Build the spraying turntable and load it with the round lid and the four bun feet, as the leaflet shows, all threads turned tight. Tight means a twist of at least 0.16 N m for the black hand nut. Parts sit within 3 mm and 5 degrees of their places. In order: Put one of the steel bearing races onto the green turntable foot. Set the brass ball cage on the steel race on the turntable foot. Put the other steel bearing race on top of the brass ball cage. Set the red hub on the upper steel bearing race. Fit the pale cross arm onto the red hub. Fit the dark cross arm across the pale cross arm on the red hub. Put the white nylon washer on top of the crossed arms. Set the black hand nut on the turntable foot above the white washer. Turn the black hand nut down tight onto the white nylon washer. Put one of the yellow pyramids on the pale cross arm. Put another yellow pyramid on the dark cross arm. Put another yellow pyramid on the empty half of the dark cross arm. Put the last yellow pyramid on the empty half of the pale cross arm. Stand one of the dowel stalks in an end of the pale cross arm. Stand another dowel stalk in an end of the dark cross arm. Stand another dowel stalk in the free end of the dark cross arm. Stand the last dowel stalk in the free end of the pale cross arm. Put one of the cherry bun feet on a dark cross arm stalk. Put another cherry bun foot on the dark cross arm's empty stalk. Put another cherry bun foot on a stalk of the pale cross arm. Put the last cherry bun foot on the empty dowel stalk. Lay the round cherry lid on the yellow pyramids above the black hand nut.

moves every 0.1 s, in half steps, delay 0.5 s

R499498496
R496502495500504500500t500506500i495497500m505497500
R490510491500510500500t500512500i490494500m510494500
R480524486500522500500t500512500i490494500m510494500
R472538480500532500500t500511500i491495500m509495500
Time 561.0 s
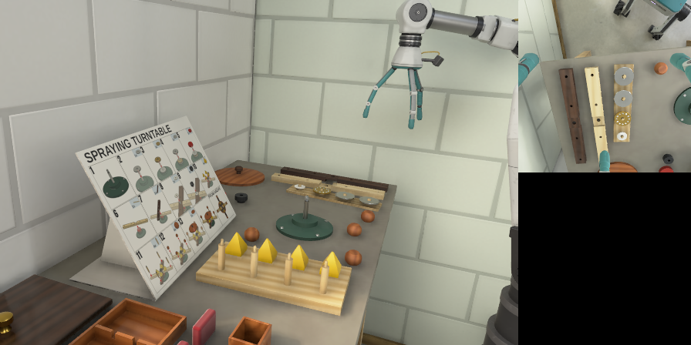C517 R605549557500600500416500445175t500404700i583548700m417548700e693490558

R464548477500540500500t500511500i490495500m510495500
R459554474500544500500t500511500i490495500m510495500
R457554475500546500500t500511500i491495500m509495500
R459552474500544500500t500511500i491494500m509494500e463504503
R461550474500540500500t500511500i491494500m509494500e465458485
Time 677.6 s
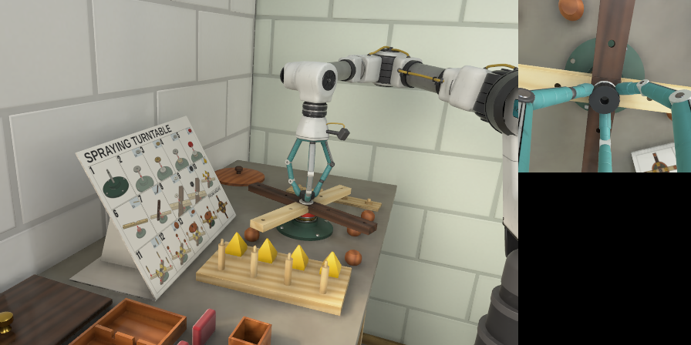C517 R536592503500600500410500456030t500480698i518511699m482512699e596513568

hold
hold
R501494498
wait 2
R501494498500542500500
R501494498500584500500
R502494496502622501500t500524492i468480485m530479486e505494503
R502494496502640501500
R502494496502648501500
R504494497500650500500
R503494499500652500500i468481485m529478486e507498504
R503494499500652500500
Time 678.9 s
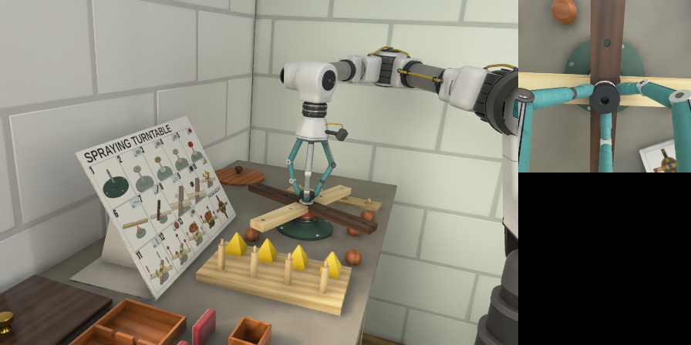C517 R536592503500600499402500480030t500480698i519511699m482512698e596513568

R504494497500652500500
R504494497500652500500e503494499
R504494497500652500500
R504494497500654500500
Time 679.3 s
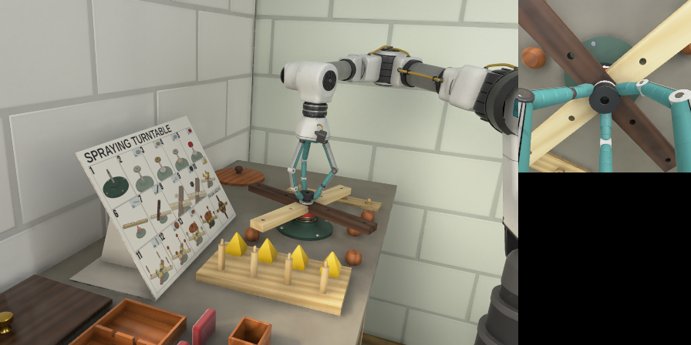C517 R536592503500600500417500556030t500479698i519510699m482512699e596513568

R504494497500654500500
R504494497500654500500m528477486e501494498
R502494496500652500500
R502494496500652500500
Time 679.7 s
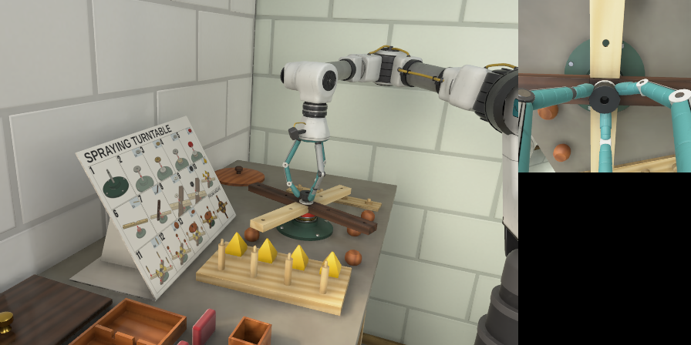C517 R536592503500600500486500599030t500479698i519510699m482512699e596512568

R502494496500652500500
R502494496500652500500e504496502
R502494496501652498500
R502494496501652498500
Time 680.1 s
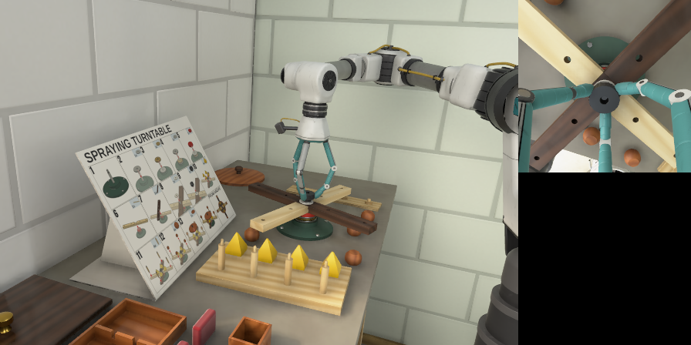C517 R536592503500600500556500583030t500479698i519510699m482512699e596512568

R502494496500654500500e505496503
R502494496500654500500
R502494496500654500500
R502494496500652500500e503492499
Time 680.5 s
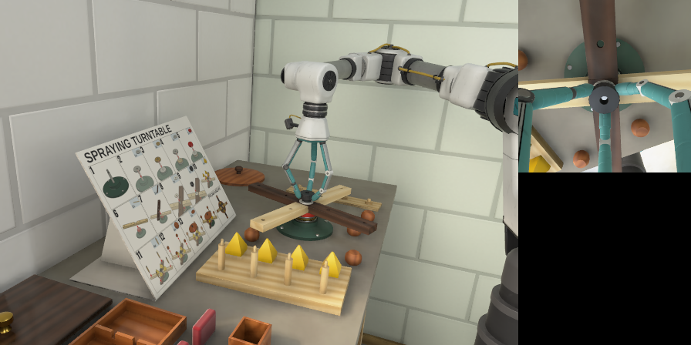C517 R536592503500600500600500504030t500479698i518510699m482511699e596511568

R504494497500648500500i466484485m526475486
R504494497500638500500i464486485m523473486
R505494498500600500500i462489484m520470486
Ri459495485m514465487
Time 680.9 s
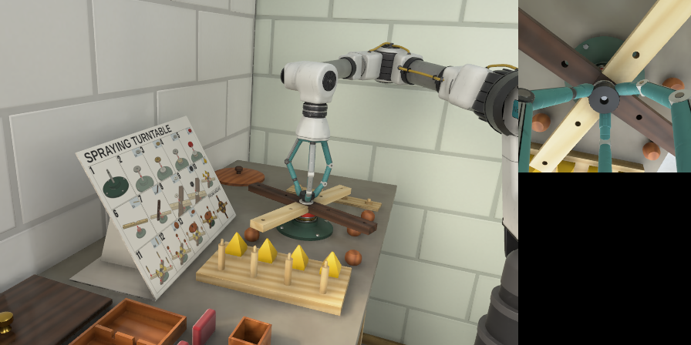C517 R536592503500600500570500428030t500479698i519509699m482512699e596510568

R501494498500526500500t501526491i463501487m514461486
Rt501526491i465504488m515458485
Rt501526491i465506489m514457485
Rt501526491i465508489m514456485
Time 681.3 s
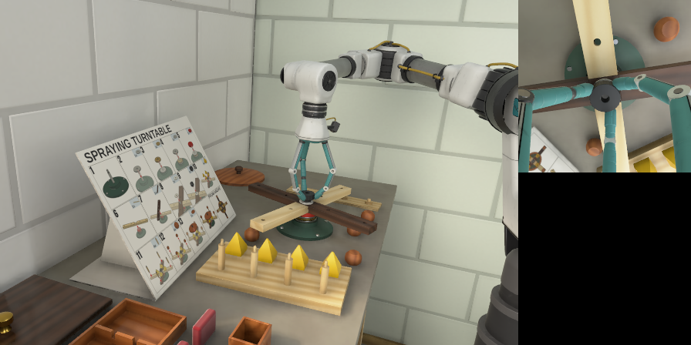C517 R536592503500600500499500400031t500478698i523501698m490518698e596509568

Rt501526491i464509489
Rt501513496i482502495m513482494
Rt500499500i500499500m500499500
Rt500499500i501500500m499500500
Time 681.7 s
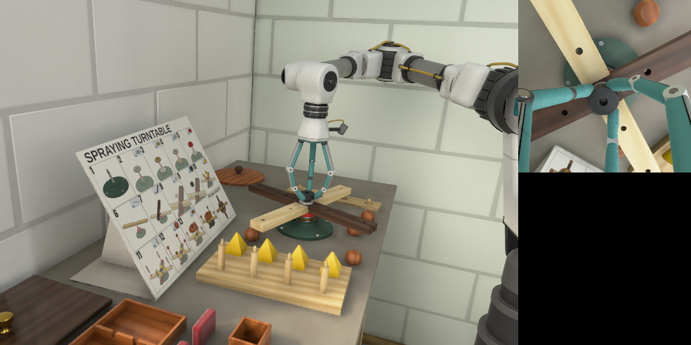C517 R537592503500600500483500401028t500479698i518499697m489520698e596509568

Rt500498500i500501500m497500500
Rt500498500i500502499
Rt500498500i500502499m497500500
Rt500493500i506510500m491499501
Rt500494501i507512501m489496501
Rt500496501i505513501m490495501
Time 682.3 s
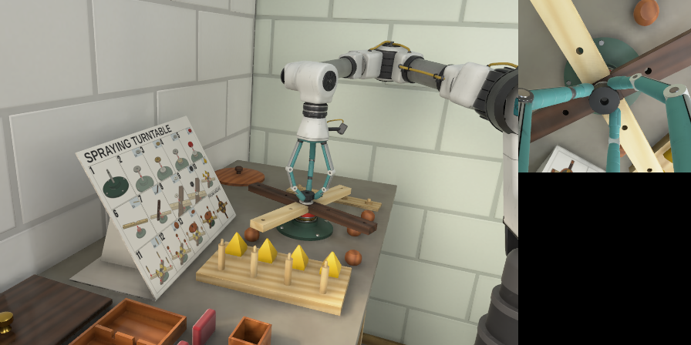C517 R536592503500600500482500402033t500478698i521499698m490522698e596509568

Ri500507501
Ri498503501m497498501
hold
Rm499499500
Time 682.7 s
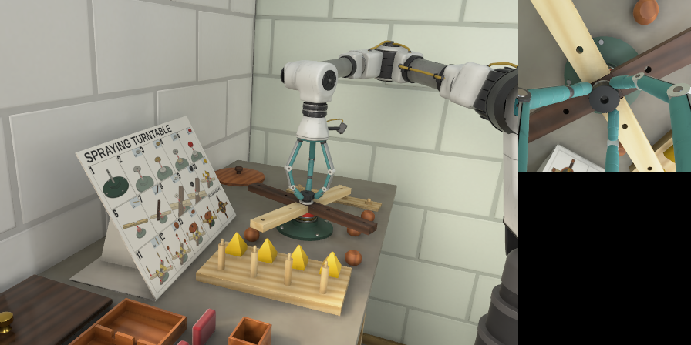C517 R536592503500600500482500402041t500472698i525506698m482521698e596509568

hold
hold
hold
hold
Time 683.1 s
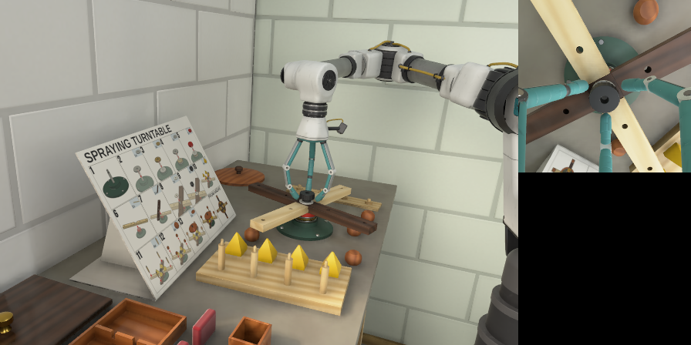C517 R536592503500600500482500402048t500470699i527515700m474515699e596509568

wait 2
R502478496
R501458489500496500500t500497500i502502500m497501500
R496442460500488500500t500496500i503502500m496502500
R489442426500476500500
R482460391500466500500e422466450
R480482370500458500500
R479500358500454500500
R477508355500454500500
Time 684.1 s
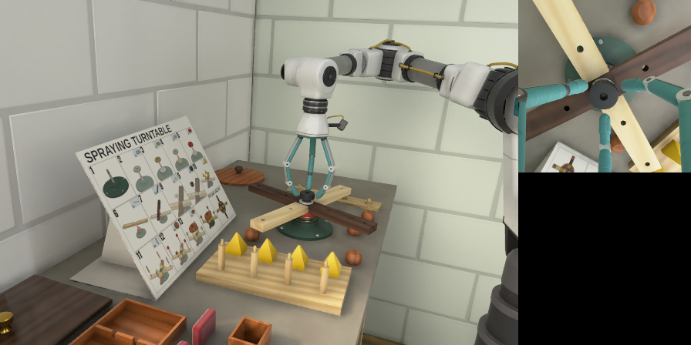C517 R536587502500600500484500401052t500467699i528516700m472516699e595508567

R477514353500454500500
R479518354499454502500e405498401
R480524361499456502500e414506401
R482532375499460502500e426512408
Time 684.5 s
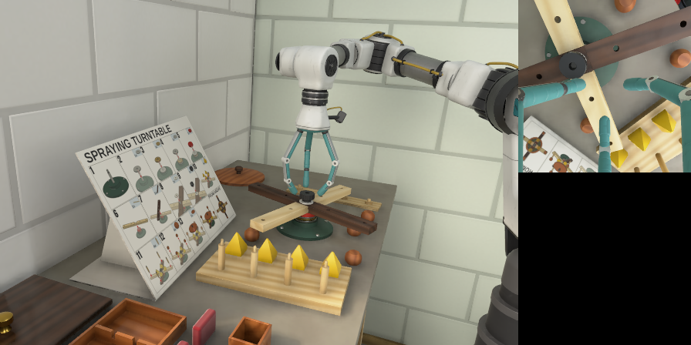C517 R533583484500600500504500400055t500466699i529517700m470517699e581503557

R486538405499468502500
R493540435499478502500
R497530467
R501518485
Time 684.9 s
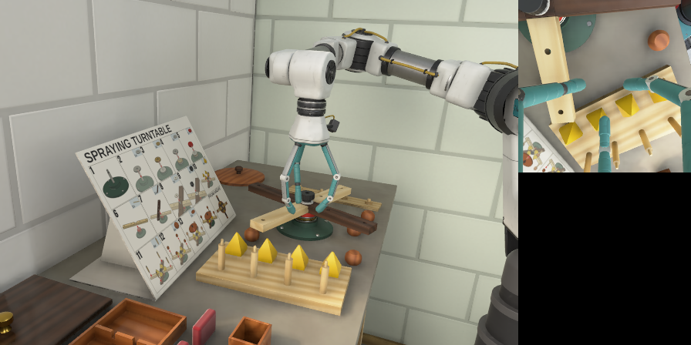C517 R529586461500600500529500404055t500466699i529517700m470517699e564502541

hold
hold
hold
hold
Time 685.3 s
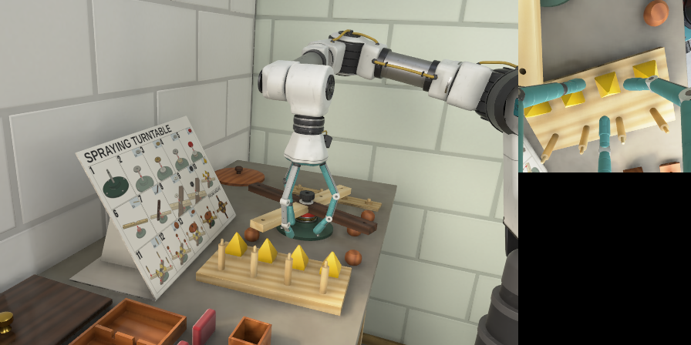C517 R527592448500600501543500410055t500466699i529517700m470517699e556505530

R501508498
R501522498500498500500
R499538497
R499550497
R499554497500498500500
R501554498
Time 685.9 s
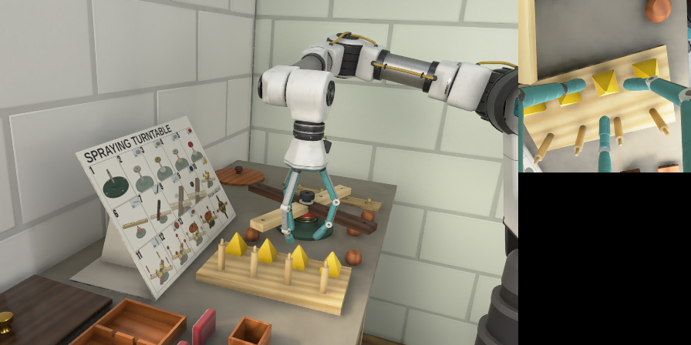C517 R527593448500600500543500410055t500466699i529517700m470517699e556506530

R501548498
R503538499
R503524499
hold
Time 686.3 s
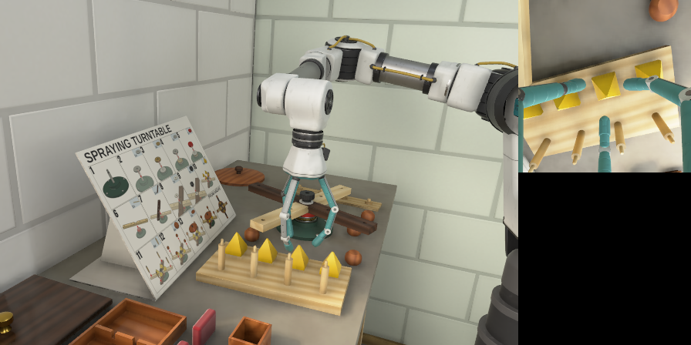C517 R527598448500600500544500410055t500466699i529517700m470517699e555508530

hold
Rt500503500i497499500m502499500
Rt500508500i493496500m507496500
Rt500512500i490494500m510494500
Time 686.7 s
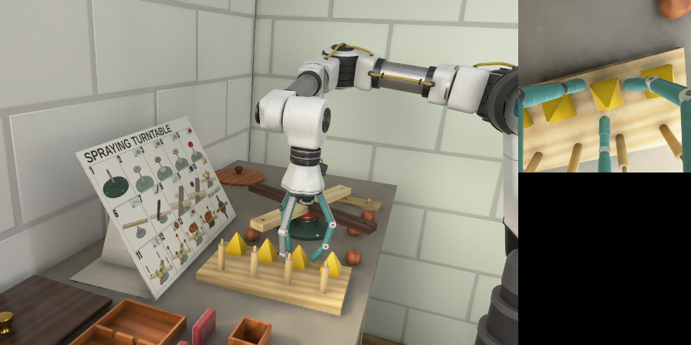C517 R527607448500600500545500411055t500466699i529517700m470517699e555513529

Rt500502500i497498500m503498500
Rt500505498i493495497m507496498
Rt500507497i490494496m510494496
Rt500508498m509495497
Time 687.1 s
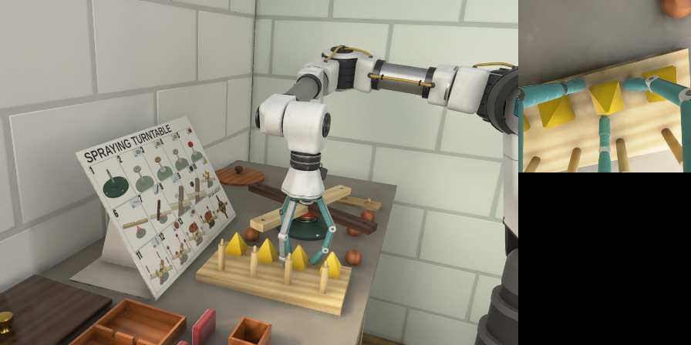C517 R527608448500600500545500411053t500468699i528516700m471517699e555514529

Ri491495498
Rm508494498
hold
hold
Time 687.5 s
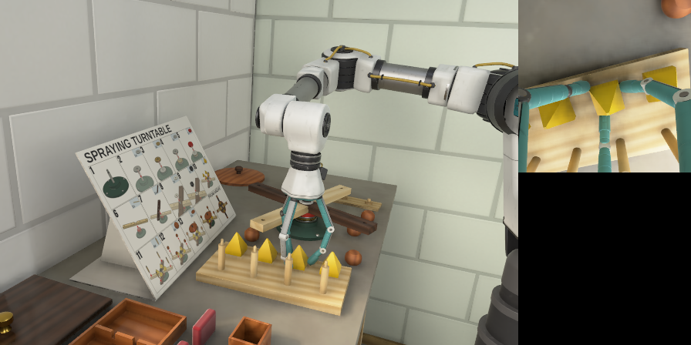C517 R527608448500600500545500411042t500473699i523513699m476514699e555514529

R501482498
R501464498
R503440504500496500500
R506424514500492500500
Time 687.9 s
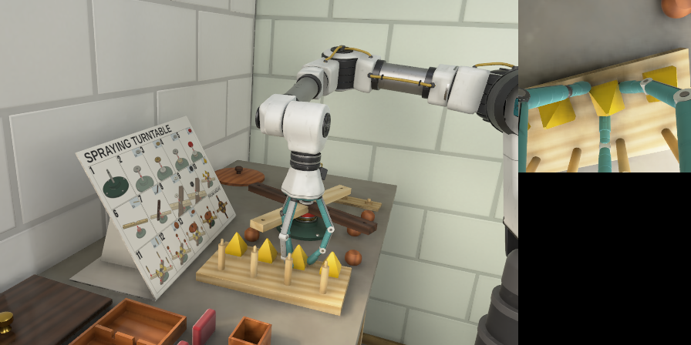C517 R527608448500600500545500411041t500473699i523513699m476514699e555514529

R514414539500480500500
R520412565500468500500
R528420585501458498500e564466581
R532436595501452498500e571476584
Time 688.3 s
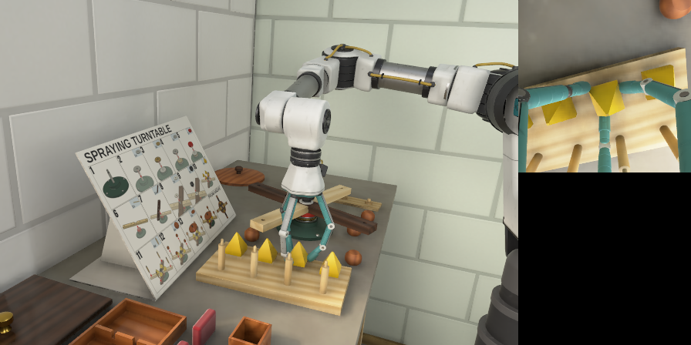C517 R527604448500600500545500411041t500473699i523513699m476514699e555512530

R531452600501450498500e576488584
R533464601500448500500e582500585
R533472601500448500500e583506579
R533478601502448501500e586508577
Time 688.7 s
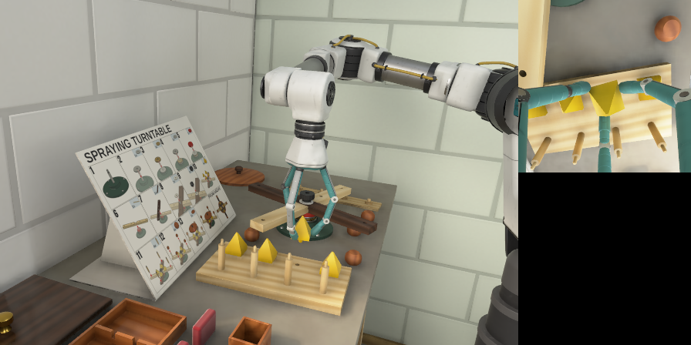C517 R529591457500600500557500418041t500473699i523513699m476514699e562506539

R531480600503448499500e586510569
R531482600503448499500e589514567
R531482600501450498500e592514561
R533484601500450500500
